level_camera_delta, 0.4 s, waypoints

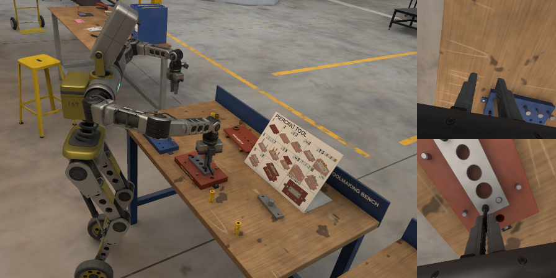R 92 944 1346, 0 100 0, 95 0 31, 5. L -110 841 1898, 0 100 0, 57 0 -82, 30. Base. Camera 1032, 5 51 86, 99 -10 0

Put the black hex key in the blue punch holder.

R455464545504493502495 L500500500 B500500500
